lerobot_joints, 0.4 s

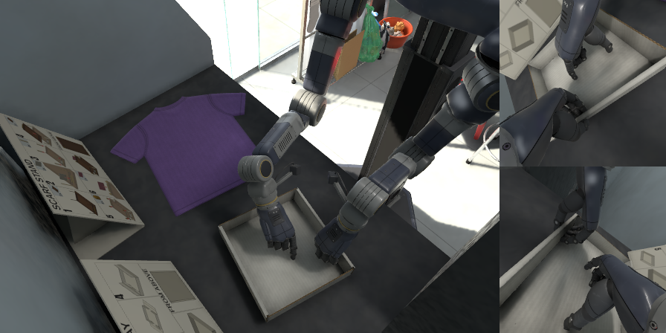R joints -19 37 0 60 32 -77 -61, 526 54 773, 1 1 -100, 21 98 1, 72, tips 16 -13 122, 16 103 124, 6 44 75, -10 40 66, -21 39 60. L joints -42 19 44 100 -9 -96 -18, 433 159 789, -33 8 -94, -92 20 34, 11, tips 16 -43 121, 21 -69 125, 4 -70 124, -12 -68 121, -27 -69 109. Torso joints 559. Base. Camera 841 357 1738, -34 -47 -82, -77 64 -4
{"right_j1.pos": -19.0, "right_j2.pos": 36.6, "right_j3.pos": 0.2, "right_j4.pos": 59.8, "right_j5.pos": 32.2, "right_j6.pos": -76.8, "right_j7.pos": -61.0, "right_grip.pos": 75, "right_thumb_x.pos": 15.5, "right_thumb_y.pos": -13.4, "right_thumb_z.pos": 121.9, "right_index_x.pos": 16.0, "right_index_y.pos": 103.2, "right_index_z.pos": 124.0, "right_middle_x.pos": 5.9, "right_middle_y.pos": 44.1, "right_middle_z.pos": 74.9, "right_ring_x.pos": -10.0, "right_ring_y.pos": 40.1, "right_ring_z.pos": 66.4, "right_little_x.pos": -21.4, "right_little_y.pos": 38.9, "right_little_z.pos": 59.6, "left_j1.pos": -41.7, "left_j2.pos": 18.7, "left_j3.pos": 44.3, "left_j4.pos": 99.6, "left_j5.pos": -8.8, "left_j6.pos": -96.3, "left_j7.pos": -17.7, "left_grip.pos": 12, "left_thumb_x.pos": 15.8, "left_thumb_y.pos": -43.4, "left_thumb_z.pos": 121.5, "left_index_x.pos": 21.0, "left_index_y.pos": -69.3, "left_index_z.pos": 124.9, "left_middle_x.pos": 4.3, "left_middle_y.pos": -70.4, "left_middle_z.pos": 124.5, "left_ring_x.pos": -12.1, "left_ring_y.pos": -67.9, "left_ring_z.pos": 121.2, "left_little_x.pos": -27.0, "left_little_y.pos": -68.7, "left_little_z.pos": 109.5, "t1.pos": 558.6, "forward.pos": 0.0, "left.pos": 0.0, "turn_left.pos": 0.0}

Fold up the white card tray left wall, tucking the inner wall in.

{"right_j1.pos": -18.9, "right_j2.pos": 36.2, "right_j3.pos": 0.2, "right_j4.pos": 58.5, "right_j5.pos": 32.1, "right_j6.pos": -76.0, "right_j7.pos": -61.8, "right_grip.pos": 59, "right_thumb_x.pos": 12.6, "right_thumb_y.pos": -7.3, "right_thumb_z.pos": 123.1, "right_index_x.pos": 15.8, "right_index_y.pos": 91.0, "right_index_z.pos": 127.1, "right_middle_x.pos": 6.0, "right_middle_y.pos": 44.1, "right_middle_z.pos": 74.9, "right_ring_x.pos": -10.1, "right_ring_y.pos": 40.1, "right_ring_z.pos": 65.7, "right_little_x.pos": -21.5, "right_little_y.pos": 39.2, "right_little_z.pos": 59.4, "left_j1.pos": -41.5, "left_j2.pos": 19.2, "left_j3.pos": 44.2, "left_j4.pos": 100.0, "left_j5.pos": -9.2, "left_j6.pos": -97.2, "left_j7.pos": -17.8, "left_grip.pos": 0, "left_thumb_x.pos": 17.9, "left_thumb_y.pos": -67.3, "left_thumb_z.pos": 110.4, "left_index_x.pos": 20.4, "left_index_y.pos": -46.4, "left_index_z.pos": 117.0, "left_middle_x.pos": 4.9, "left_middle_y.pos": -57.9, "left_middle_z.pos": 120.2, "left_ring_x.pos": -12.2, "left_ring_y.pos": -60.2, "left_ring_z.pos": 119.2, "left_little_x.pos": -27.4, "left_little_y.pos": -65.7, "left_little_z.pos": 109.5, "t1.pos": 558.2, "forward.pos": 0.0, "left.pos": 0.0, "turn_left.pos": 0.0}
